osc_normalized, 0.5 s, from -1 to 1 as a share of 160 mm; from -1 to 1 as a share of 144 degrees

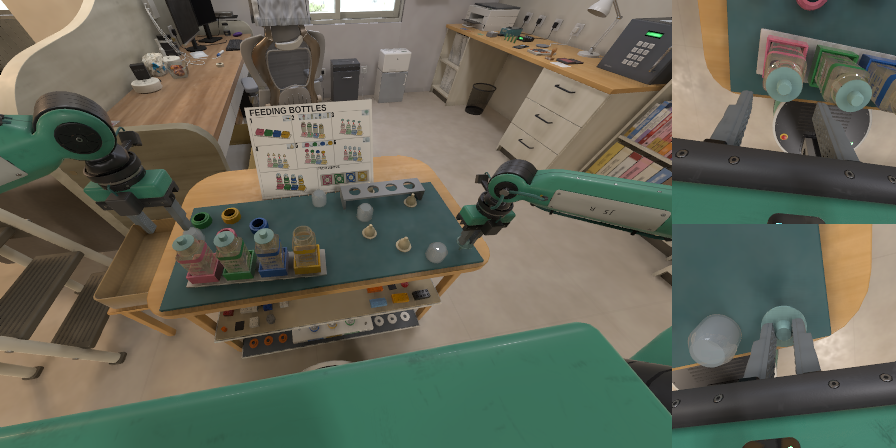R 441 -435 769, 0 0 -100, -6 -100 0, 17. L 477 286 924, 1 0 -100, -5 -100 0, 60. Base. Camera 130 -12 1278, 64 -10 -76, -15 -99 0

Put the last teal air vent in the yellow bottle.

[0.002, 0.087, 0.188, 0.000, 0.000, 0.000, 0.77, 0.000, -0.002, 0.069, 0.000, 0.000, 0.000, -0.09, 0.000, 0.000, 0.000]
